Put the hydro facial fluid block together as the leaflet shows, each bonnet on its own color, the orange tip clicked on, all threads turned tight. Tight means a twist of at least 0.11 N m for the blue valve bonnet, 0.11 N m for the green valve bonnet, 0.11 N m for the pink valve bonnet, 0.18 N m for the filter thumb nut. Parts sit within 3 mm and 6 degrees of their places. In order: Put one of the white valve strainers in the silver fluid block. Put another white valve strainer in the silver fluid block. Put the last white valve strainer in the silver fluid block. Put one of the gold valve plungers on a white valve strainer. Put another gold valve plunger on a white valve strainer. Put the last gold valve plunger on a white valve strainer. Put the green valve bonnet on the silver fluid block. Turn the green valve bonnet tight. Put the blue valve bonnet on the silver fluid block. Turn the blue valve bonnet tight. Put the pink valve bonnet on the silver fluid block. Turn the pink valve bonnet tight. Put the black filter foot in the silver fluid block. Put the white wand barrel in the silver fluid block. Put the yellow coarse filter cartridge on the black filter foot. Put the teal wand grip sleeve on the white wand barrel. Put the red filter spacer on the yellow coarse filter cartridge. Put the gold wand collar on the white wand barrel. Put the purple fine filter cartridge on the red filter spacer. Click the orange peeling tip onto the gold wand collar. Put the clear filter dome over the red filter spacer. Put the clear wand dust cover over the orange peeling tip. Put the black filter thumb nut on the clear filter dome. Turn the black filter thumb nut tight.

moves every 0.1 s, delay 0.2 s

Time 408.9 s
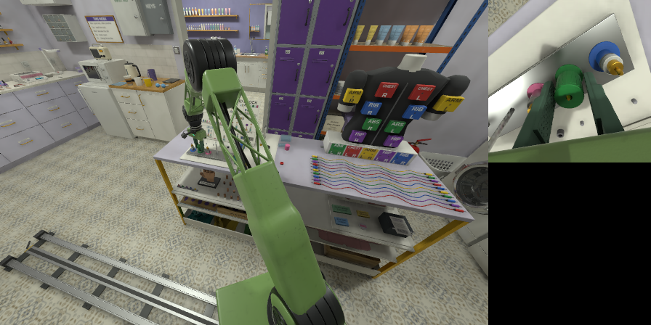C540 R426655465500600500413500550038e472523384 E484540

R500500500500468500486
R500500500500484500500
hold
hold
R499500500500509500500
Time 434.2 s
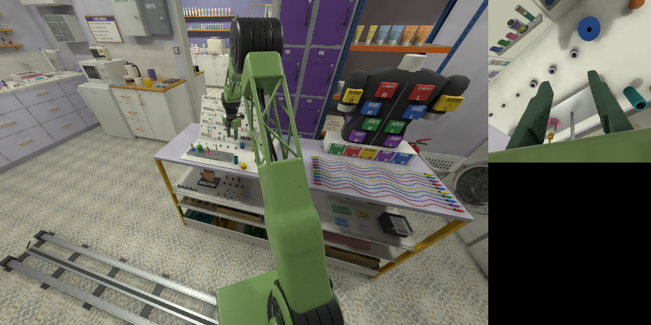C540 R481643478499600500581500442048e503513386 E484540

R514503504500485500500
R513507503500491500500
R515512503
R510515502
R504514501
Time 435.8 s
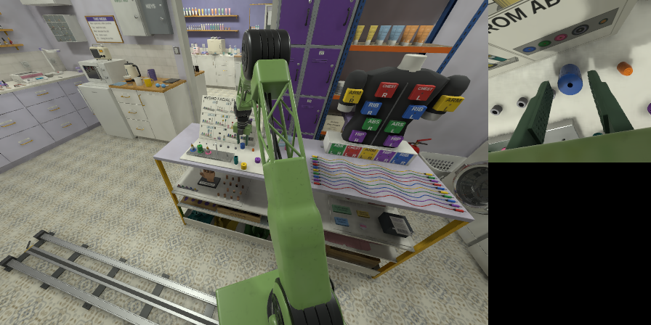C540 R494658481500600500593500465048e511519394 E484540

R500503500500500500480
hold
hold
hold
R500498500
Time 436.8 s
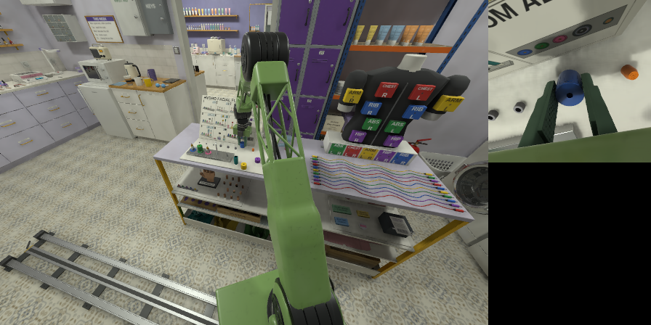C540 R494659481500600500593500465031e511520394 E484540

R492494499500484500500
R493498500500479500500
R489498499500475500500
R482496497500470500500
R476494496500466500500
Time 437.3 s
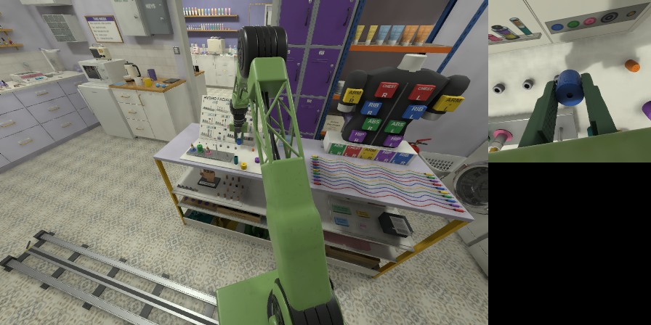C540 R488652480500600500599500486031e508517391 E484540

R472493496500463500500
R471494496500462500500
R471494495500462500500
R471494495500462500500
R471493496500461500500
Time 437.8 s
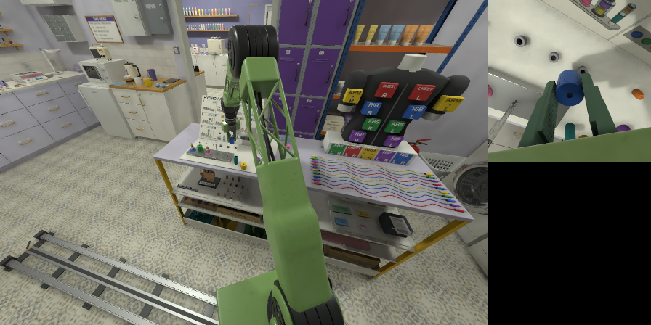C540 R475649478500600500587500550031e501517389 E484540

R471494496500461500500
R471494495500462500500
R471494496500462500500
R472493496500461500500
R472493495500461500500
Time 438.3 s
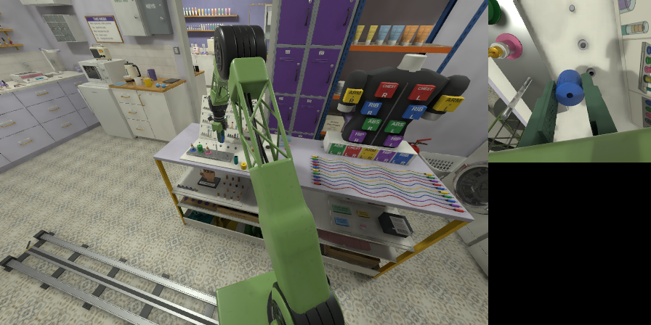C540 R459646476500600500530500595031e492517386 E484540

R471494495500462501500
R470494496500462500500
R472493496500461500500
R471493495500461500500
R472493496501462500500
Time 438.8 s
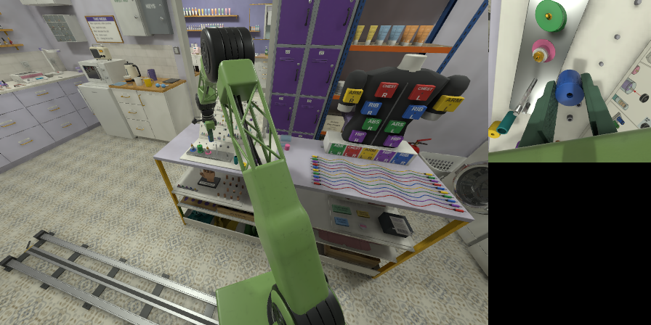C540 R443642473500600500457500590031e484518384 E484540

R471494496500462500500
R471494496500461500500
R472495496500462500500
R477494496500467500500
R483496498500471500500
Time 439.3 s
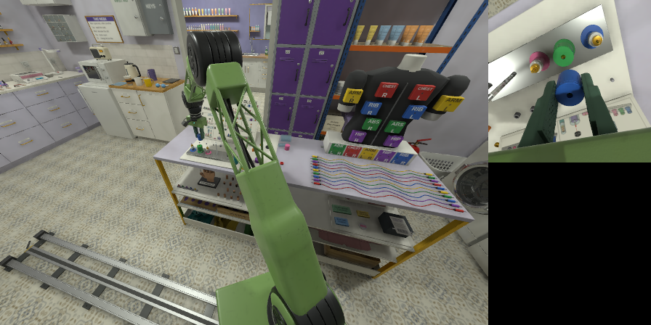C540 R427639471500600500407500537031e475520381 E484540

R488498498500474501500
R492500499500477501500
R491504499500485500500
R486508498500493500500
R489511498
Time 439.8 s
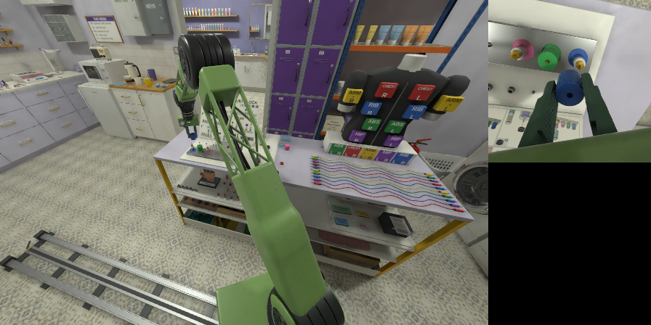C540 R418637470499600500402499482031e471521381 E484540

R495512499
R499509500500500500500
hold
hold
hold
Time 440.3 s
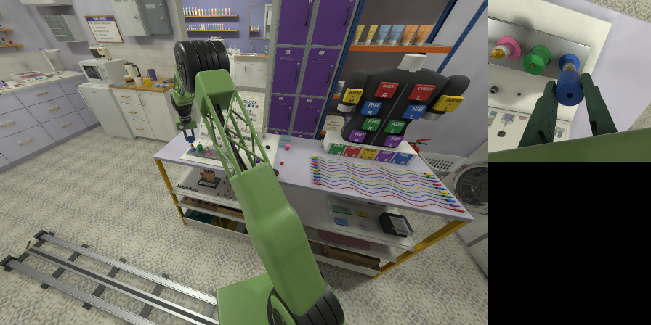C540 R413642469500600500403500476031e467524382 E484540

R500507500
R500513500
R499516501
R499514500
R500510500
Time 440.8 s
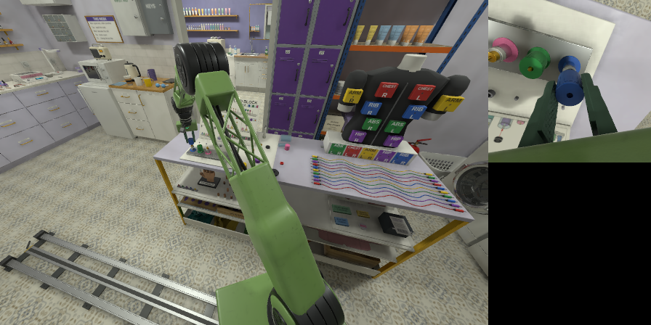C540 R413646469500600500403500476031e467525383 E484540

R500505501
hold
R499501499
R500501499
R501501499
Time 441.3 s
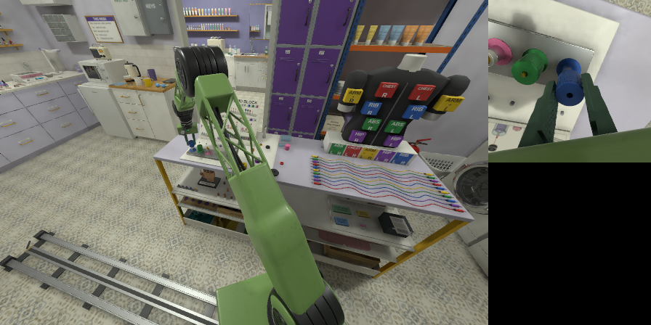C540 R413650469500600500403500476031e466527384 E484540

R501501500
hold
R500502501
R500502500
hold
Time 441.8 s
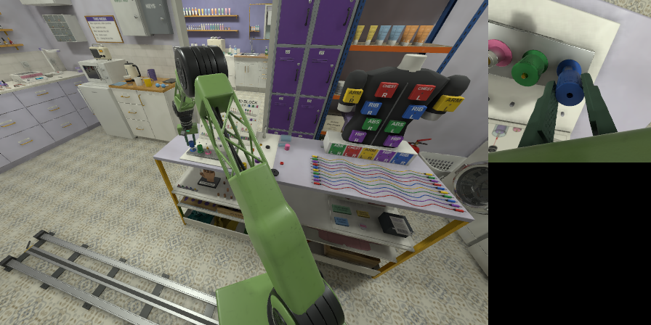C540 R413650469500600500403500476031e466527384 E484540

R500500500
hold
hold
R500504500
R500508500
R500509500
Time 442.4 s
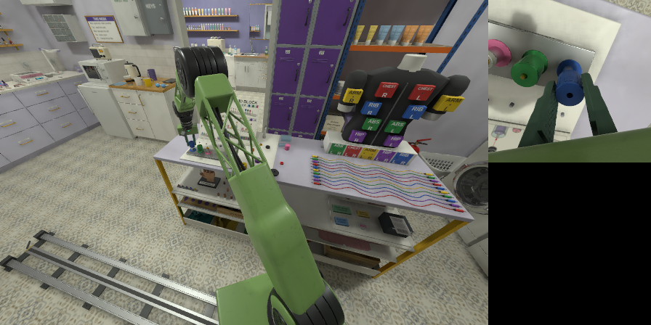C540 R413651469500600500403500476031e466528384 E484540

R500507499500503500500
R500504499500517500500
R499502500500532500500
R500501500500538500500
R500501500500539500500
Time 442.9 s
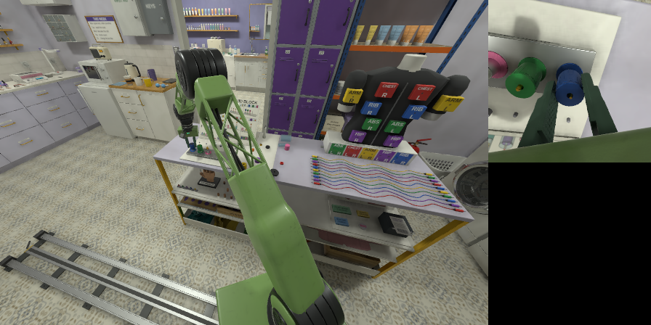C540 R413654469500600500400500494031e465529385 E484540

R500501500500539500500
R499501499500539501500
R500501499500540501500
R500501500500540500500
R500501499500539500500
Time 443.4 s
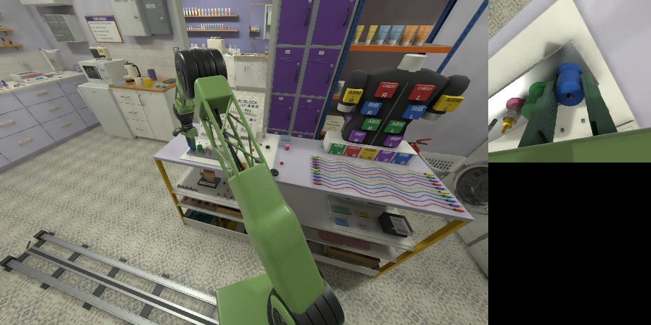C540 R413654469500600500423500564031e465529385 E484540

R500501499500539501500
R500501499500539500500
R500501499500540500500
R500501499500540501500
R500501499500539501500
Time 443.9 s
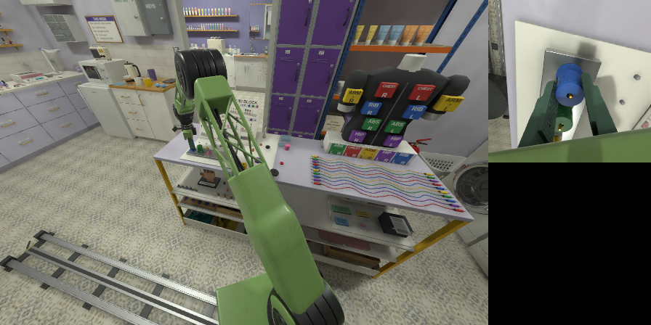C540 R413654469500600500488500599031e465529385 E484540

R500501499500539500500
R500500499499539500500
R500500499499539500500
R500500498500540500500
R500500498500540500500
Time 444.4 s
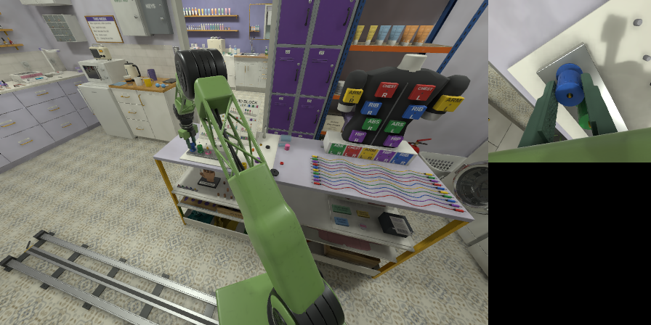C540 R413654469500600500560500580031e465529385 E484540

R500500498500539501500
R500500498500539501500
R499500498499539500500
R499500498499539500500
R499500498500539501500
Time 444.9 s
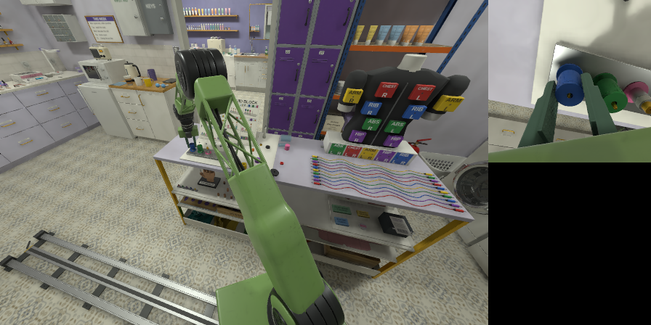C540 R413654469500600501599500517031e465529385 E484540

R499500499500540501500
R499500499500540500500
R499500499500539500500
R499500499500539501500
R499500499500539501500
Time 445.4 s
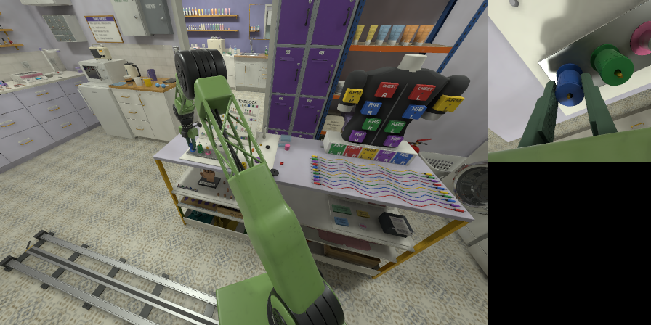C540 R414654469501600500583500444031e465529386 E484540

R499500499500539501500
R498500499500539501500
R498500499500540500500
R499500499500540500500
R499500499500539500500
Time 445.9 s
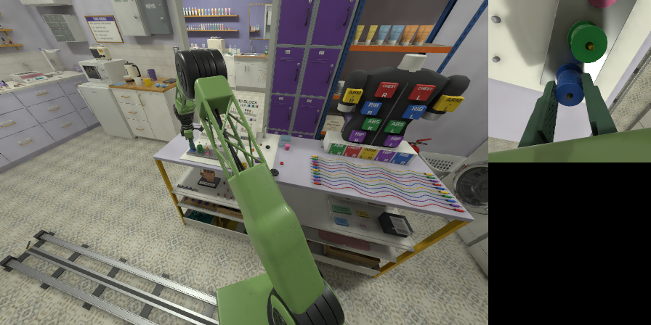C540 R414654469500600500522500402031e465529386 E484540

R499500499500539500500
R499500499500539501500
R499500500500539501500
R499500500500533500500
R499500499500518500500
